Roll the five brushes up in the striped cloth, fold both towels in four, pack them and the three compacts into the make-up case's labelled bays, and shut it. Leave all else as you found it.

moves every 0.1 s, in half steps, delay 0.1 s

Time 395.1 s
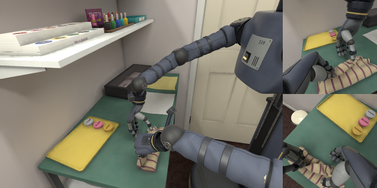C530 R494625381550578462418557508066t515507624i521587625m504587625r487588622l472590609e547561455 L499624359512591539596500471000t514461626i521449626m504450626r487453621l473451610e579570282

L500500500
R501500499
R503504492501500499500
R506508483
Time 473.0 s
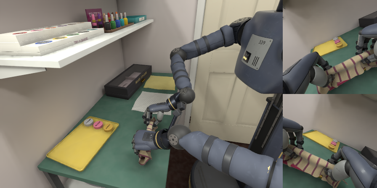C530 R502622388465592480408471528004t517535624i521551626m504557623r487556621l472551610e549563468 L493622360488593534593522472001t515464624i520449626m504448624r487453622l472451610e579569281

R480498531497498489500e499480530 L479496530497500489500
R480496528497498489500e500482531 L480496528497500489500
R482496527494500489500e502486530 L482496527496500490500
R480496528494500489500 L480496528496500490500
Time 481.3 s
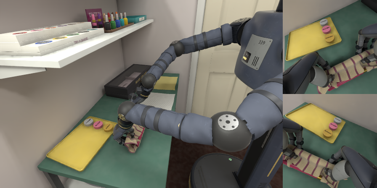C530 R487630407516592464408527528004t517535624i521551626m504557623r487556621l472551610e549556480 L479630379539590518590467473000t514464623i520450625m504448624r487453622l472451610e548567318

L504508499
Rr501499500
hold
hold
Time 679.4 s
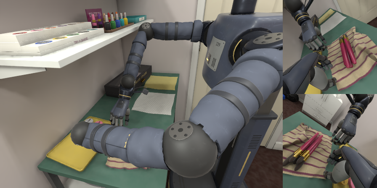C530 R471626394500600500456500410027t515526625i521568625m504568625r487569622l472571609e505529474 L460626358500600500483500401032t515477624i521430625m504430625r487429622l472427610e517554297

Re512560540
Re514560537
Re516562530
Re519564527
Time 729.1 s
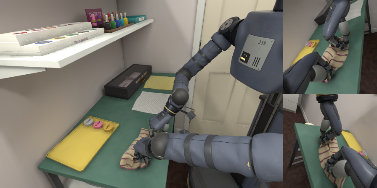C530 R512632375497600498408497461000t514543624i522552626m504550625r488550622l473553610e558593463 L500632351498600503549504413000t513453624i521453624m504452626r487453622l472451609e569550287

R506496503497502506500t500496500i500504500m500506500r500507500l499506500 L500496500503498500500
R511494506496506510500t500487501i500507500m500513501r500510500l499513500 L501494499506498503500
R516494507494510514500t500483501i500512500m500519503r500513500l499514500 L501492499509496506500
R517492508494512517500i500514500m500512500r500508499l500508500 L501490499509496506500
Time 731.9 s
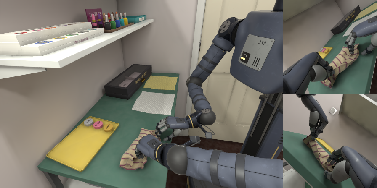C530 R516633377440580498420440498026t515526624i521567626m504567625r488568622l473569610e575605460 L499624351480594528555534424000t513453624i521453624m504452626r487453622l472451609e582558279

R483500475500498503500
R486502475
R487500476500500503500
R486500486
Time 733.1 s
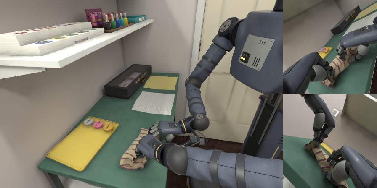C530 R507633371439579498421439497025t515527624i521567626m504567625r488568622l473569610e571602453 L499624351480594528555534424000t513453624i521453624m504452626r487453622l472451609e582558279

hold
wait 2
R501500501500498497500t500503500i500495500m500496500r500496500l500497500
R503502503500498492500t500505500i500494500m500495500r500495500l500495500
R501500504500498492500i500494500m500495500r500495500l500495500
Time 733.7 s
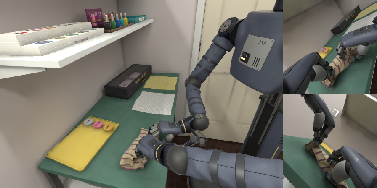C530 R507633371439579497421439496024t515527624i521567626m504567625r488567622l473569610e570602453 L499624351480594528555534424000t513453624i521453624m504452626r487453622l472451609e582558279

R501500504500496492500t500504500i500493500m500495500r500494500l500494500
R501500504501496490500t500504500i500494500m500495500r500495500l500494500
R503500503501496490500i500493500m500495500r500494500l500494500
R503502503500498494500t500504500i500493499m500494500r500494500l500494500
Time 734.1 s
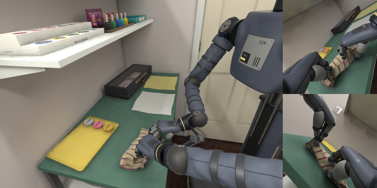C530 R507633372446584496416446494010t516533624i521557626m504559626r488559622l472561610e570602456 L499624351480594528555534424000t513453624i521453624m504452626r487453622l472451609e582558279

R506502503t499504500i500493499m500495500r500494500l500494500
Rt499504500i500494499m500494500r500494500l500494500
R506502500t500504500i500495499m500494499r500494500l500494499
R503502500t500505500m500494500r500494500l500494499
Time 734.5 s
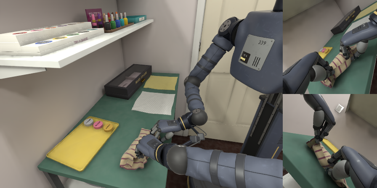C530 R508633373447585496415447494000t515537625i521551626m504553626r487552622l472554610e570602456 L499624351480594528555534424000t513453624i521453624m504452626r487453622l472451609e582558279

Rt500506500i500496499m500494500
Rt500505499i500497499m500497499
Rt501515495i499492497m501495497
Rt502526490i498485494m501492495
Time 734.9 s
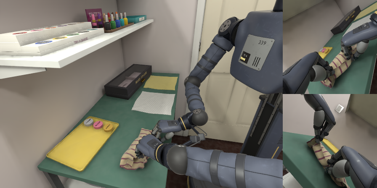C530 R508634373447585496415447494000t515537626i522551626m503550627r487547622l472549609e570602456 L499624351480594528555534424000t513453624i521453624m504452626r487453622l472451609e582558279

Rt504534485i497482492m501490495
Rm501490495
Rt504532485
Rm502492496
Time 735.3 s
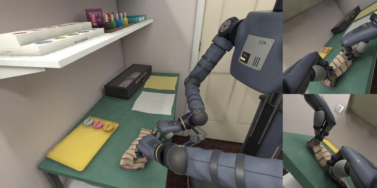C530 R508634373447585496415447494000t513541625i523549625m502547625r487547622l472548609e570602456 L499624351480594528555534424000t513453624i521453624m504452626r487453622l472451609e582558279

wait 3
R500498500
R499490501500498497500 L499496501
R497482500501496496500 L497494500
R496474501500494494500 L494492503
R493468501501492493500 L490490504e489488503
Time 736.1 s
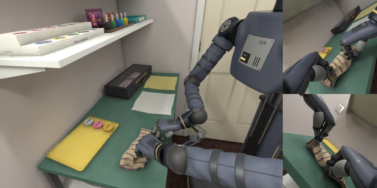C530 R508632373449586496415448492000t513541625i523549625m502547625r487547622l472548609e570602457 L499624351480594528555534424000t513453624i521453624m504452626r487453622l472451609e582558279

R489468503500492492500 L489488506
R487474504500492492500e476484513 L486486506
R484478504501492490500 L480486509499502499500
R480476506503492492500 L476484510
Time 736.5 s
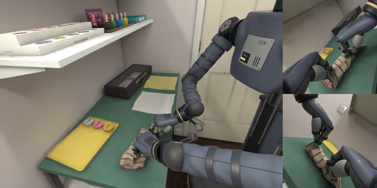C530 R506626373454589493412453487000t513541625i523549625m502547625r487547622l472548609e566599460 L496621352480594528555534424000t513452624i521453625m503451627r487453622l472451609e580556280

R477480509503492492500 L472484511497502497500
R477484509503492492500 L469484511494502497500
R476488507501492490500 L468488513494504497500
R475492509500492492500 L468494513494504497500
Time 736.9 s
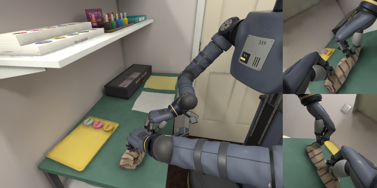C530 R502622374460591492410460481000t513541625i523549625m502547625r487547622l472548609e561596462 L490618354482595526555532422000t513452624i521453625m503451627r487453622l472451609e574554284

R475498509501492493500 L468500513494504497500
R475500509501494493500 L469506511494506497500
R475504509503492492500 L469512511494506497500
R475506509503492492500 L472516511494506497500
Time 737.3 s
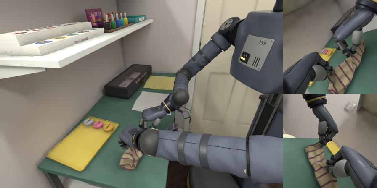C530 R496621376467594491409466475000t513541625i523549625m502547625r487547622l472548609e558592465 L483618357486596522552526419000t513452624i521453625m503451627r487453622l472451609e566555292

R475506509501492493500 L472516511494506497500
R477508509501492493500 L473518510494508497500
R480510509503492492500 L476520510494508497500
R482510507503492492500 L477522509494506497500
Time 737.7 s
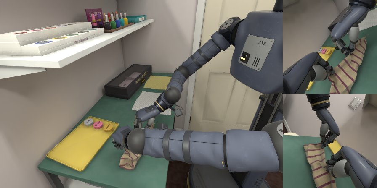C530 R492623378473596491409471470000t513541624i523549625m502547625r487547622l472548609e556590466 L478622359489597519549522416000t513451624i521453625m503451627r487453622l472451609e562557298

R484512504503492494500 L482522507496506499500
R487512504501494496500 L486520506496506499500
R492510503501496496500e490490504 L490516504496504499500
R494508503 L492510503497504500500e487498521
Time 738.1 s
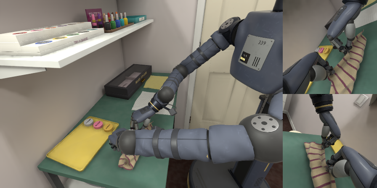C530 R488626379478597491410476465000t513541624i523549625m502547625r487547622l472548609e554588466 L474626361492598517545519413000t513451624i521453625m503451627r487453622l472451609e557560307

R499506501501498499500 L496506501
hold
hold
L500500497
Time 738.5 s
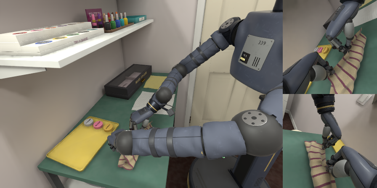C530 R488627379479597492410478463000t513541624i523549625m502547625r487547622l472548609e552587467 L473628361492598516543518412000t513451624i521453625m503451627r487453622l472451609e556560310

hold
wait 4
R496500501 L497500500499500499500
R492500503500498497500 L493500501
R487500504501496496500 L489502503496502499500
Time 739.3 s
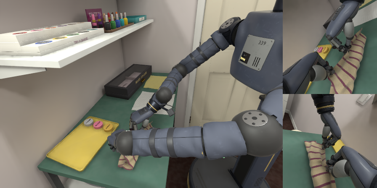C530 R487627379479597492410478463000t513541624i523549625m502547625r487547622l472548609e552587467 L473628361492599516543517412000t513451623i521453625m503450627r487453622l472451609e556560310

R486500506503496494500 L487502504496504499500
R486502506503496492500 L487504504493504499500
R487504504503496492500 L489504503493504499500
R487506504506496491500 L490506501493504499500
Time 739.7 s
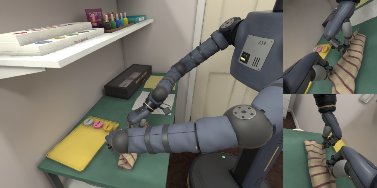C530 R485627380484598493410482461000t513541624i523549625m502547625r487547622l472548609e550585466 L471629362494599513542514410000t513451623i521453625m503450627r487453622l472451609e553559315

R490508501506494491500 L493508501493504496500
R493510501503494492500 L494512503493504496500
R493510501503494492500 L496512501494504497500
R496508501503496494500 L497510500494502497500
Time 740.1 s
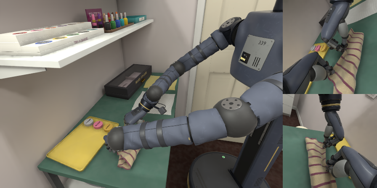C530 R482629381490599495410489457000t513541624i523549625m502547625r487547622l472548609e548582465 L469630362497600508539509408000t513451623i521453625m503450627r487453622l472451609e550559323

R497506500501496496500 L497506500496502499500
hold
R501502501501498499500
hold
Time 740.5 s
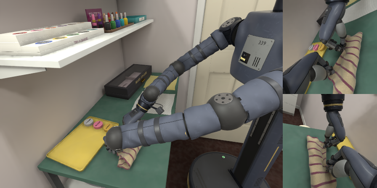C530 R482630381494600496411493454000t513541624i523549625m502547625r487547622l472548609e547581464 L469632362498600505538506408000t513451623i521453625m503450627r487453622l472451609e549559329

hold
hold
hold
hold
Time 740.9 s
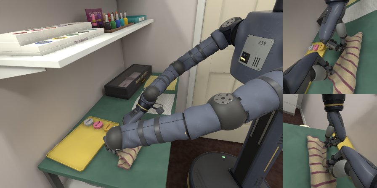C530 R482630381494600496411493454000t513541624i523549625m502547625r487547622l472548609e547581464 L469632362498600505538506408000t513451623i521453625m503450627r487453622l472451609e549559329

hold
hold
hold
hold
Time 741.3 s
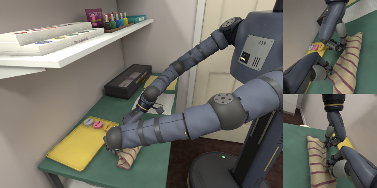C530 R482630381494600496411493454000t513541624i523549625m502547625r487547622l472548609e547581464 L469632362498600505538506408000t513451623i521453625m503450627r487453622l472451609e549559329

hold
hold
R499502501i496483492
R496504501t505523490i497488495m502495497r500503500l500503501 L496502501t505482492i498510495m501506496r500497500l500498500
R493506504t503507496i498500498m502505499r499508500l499508501 L492506503t503500498i500496500m500497498r500490501l499491501
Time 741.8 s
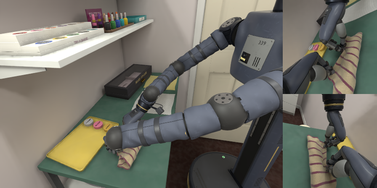C530 R481631381494600497411493454000t513542624i522550626m502547625r487547622l472548609e547581464 L468632362498600505538506408000t513451623i521453625m503450627r487453622l472451609e549559329

R490508504t502493500i499509500m501512500r500514500l500514501 L493508504t503513500i500489501m500490498r500487500l499484501e490500575
R487508507t501489500i499512500m500514500l500513500 Lt504515501i500487501m500490500l500489500e495498554
R487506504t501486501i498512499m501512500r501508500 Lt504522502i500488501m502489499r500493499
R493504501t500492501i499507500m501506500r500504500l501504499 L501500499t502514501m501494499r500496500l501497499
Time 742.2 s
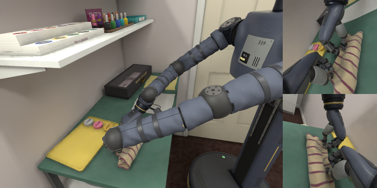C530 R479632382494600497411493454009t515535624i522559626m503560625r487560622l472562610e547581463 L467633363498600505538506408005t515461623i521442626m503441626r487441622l472437610e548560340

Rt500498501i499501500m501501500 Lt499506501m501498499
Lt499500501
Rt501505499i500499500r500496500l500496500
Rt501509498i500497499m500498499r500495500l500495500 Lt500496499i500504499r500505500l500506500
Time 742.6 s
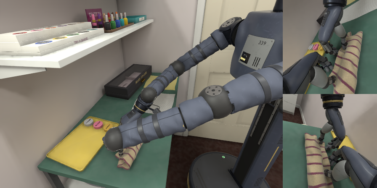C530 R479633382494600497411493454017t515531625i521563625m504563625r487563622l473565609e547581463 L467633363498600505538506408018t515470625i521437626m504437625r487438622l472435609e548560340

Rt501507498i500498499 Lt500491498i499506499m500502500r500506500l500507500
Rt500503500i500499500m500499500 Lt500499500i499500500m500501500r500499499l500499500
R500500500t500499500i500501500 Li500497500
Rt499498501
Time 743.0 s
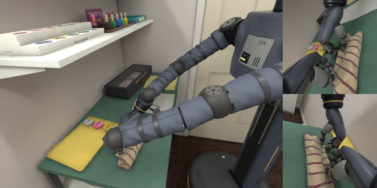C530 R479633382494600497411493454009t516538623i521561625m504562625r487558622l473560609e547581463 L467633363498600505538506408013t515466624i521439625m504438625r487439621l472437609e548560340

Rr500499500
Lt500501500
Rt500499500
Rl500499500
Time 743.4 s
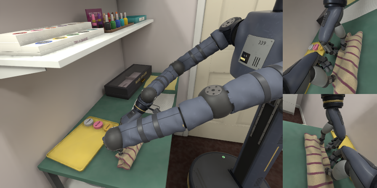C530 R479633382494600497411493454011t515536624i521562625m504562625r487557622l473560609e547581463 L467633363498600505538506408015t515468624i521438625m504438625r487437621l472435609e548560340

hold
hold
hold
hold
hold
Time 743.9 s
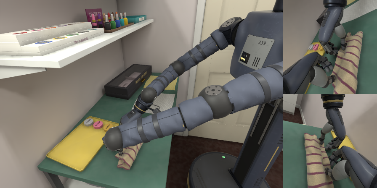C530 R479633382494600497411493454011t515535624i521562625m504562625r487557622l473559609e547581463 L467633363498600505538506408016t515468624i521438625m504438625r487437621l472435609e548560340

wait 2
Rt500499500
R500498500 L500498500t500504500i500497500m500496500r500496500l500497500
R499490501t500496501i500503501m500503501r500504500l500504501 L499490499t500512500i500488500m500488500r501489500l501490500e504496453
R499478501499502501500t500490501i500508501m500508501r500509500l499510501 L501478499t500512500m500488500l501489500e507492422
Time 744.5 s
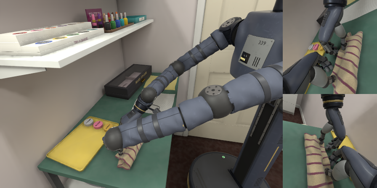C530 R479632382494600497411493454012t515535624i521562625m504562625r487557622l473559609e547581463 L467633363498600505538506408019t515470624i521436625m504436625r487435621l472434609e548560340

R499470501500502503500t500486500i500511500m500512500r500514500l499515501 L507472493501498499500r500492500l500491500
R501464504500502503500t500488500i500510500r500510500l500513500 L506462494504496501500
R506464511499502504500r500510500l501509499 L511462494506494503500
R513468515497502506500m500502500 L518466493506490503500
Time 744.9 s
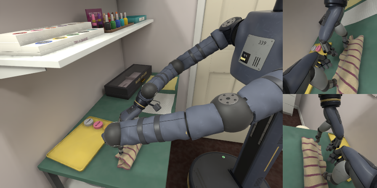C530 R478626383492600496411491455037t515521624i521573625m504573625r487570622l472574610e546579464 L468626362497600506539507408040t515480624i521426625m504426625r487426621l472423610e549557325

R523474517496502507500 L528472491506488503500
R530476521497504508500l500501500 L537476489507486504500
R538480527497506508500e516508544 L547478487509484506500
R548482531496506507500 L554480486511482506500
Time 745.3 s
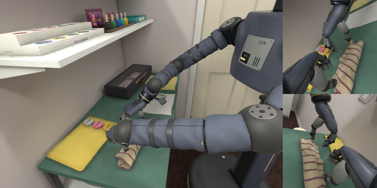C530 R483620387486599494411485458040t515520624i521575625m504574625r487575622l473577609e548581471 L474620360494599510548512413040t515481624i521426625m504426625r487425621l472423610e555554307

R554488534496506507500 L558486487511480506500
R551492534496506510500 L558490487510480507500
R544496529497504508500 L549494490509482506500
R535498521499504504500 L538498493508488503500e528480466
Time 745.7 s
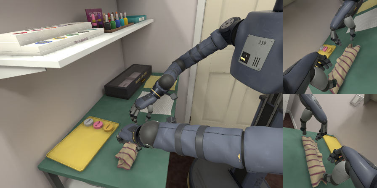C530 R494618394479597491410477462040t515519625i521575625m504574625r487575622l472577609e554584482 L486617357486598516559521422040t515481624i521426625m504426625r487425621l472423610e566550290

R521500513499502501500 L524500496507492501500e517484480
R509502506 Le510494490
L503500500500500500500
hold
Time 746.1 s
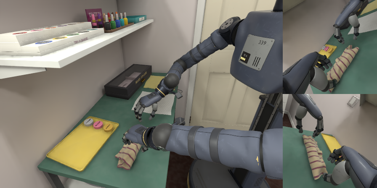C530 R498617396478597491410476464040t515519625i521575625m504574625r487575622l472577609e558585486 L490617356484597519563525426040t515481624i521426625m504426625r487425621l472423610e570547285

hold
hold
hold
B500500493
B500500480
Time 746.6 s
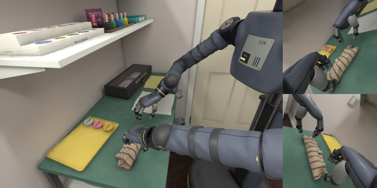C530 R498617396478597491410476464040t515519625i521575625m504574625r487575622l472577609e558585486 L490617356485597519563524426040t515481624i521426625m504426625r487425621l472423610e570547285

R500500503 L497500503 B500500465
B500500452
R500500506 L500498506 B500500441
L501498504 B500500433
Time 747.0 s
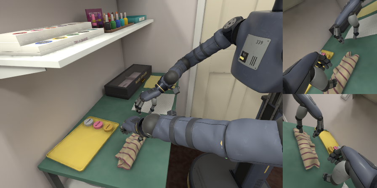C530 R498617412477597494406476474040t515519625i521575625m504574625r487575622l472577609e565585493 L486617373487597520554524419040t515481624i521426625m504426625r487425621l472423610e560547291

B500500427
B500500425
R501500501 B500500425
B500500428
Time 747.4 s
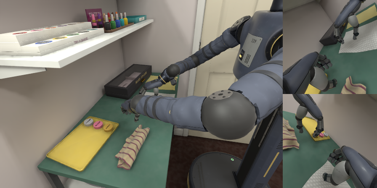C530 R503617442476597499403476495040t515519625i521575625m504574625r487575622l472577609e586585506 L483617406491597523535524410040t515481624i521426625m504426625r487425621l472423610e538547310

B500500434
B500500444
R500500497 B500500455
L500500497 B500500467
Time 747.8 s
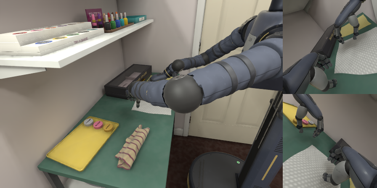C530 R513617466476597503404476513040t515519625i521575625m504574625r487575622l472577609e608585514 L487617435496597524518524405040t515481624i521426625m504426625r487425621l472423610e522547331

R499500496 B500500481
L499500496
R499498496
hold
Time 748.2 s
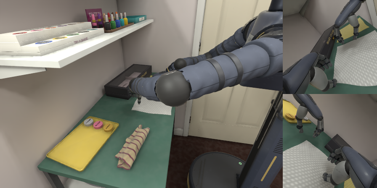C530 R516618472476597504405476517040t515519625i521575625m504574625r487575622l472577609e615585515 L488617442497597524513524404040t515481624i521426625m504426625r487425621l472423610e518547339

hold
hold
R511500503500500503500t500497500i500503500m500503500r500503500l500503500 L513500496501492501500t500503500i500497500m500497500r500496500l500497500
R521500501501498504500t500489500i500511500m500511500r500511500l500511500 L527502490504486501500t500511500i500489500m500489500r500489500l501492500
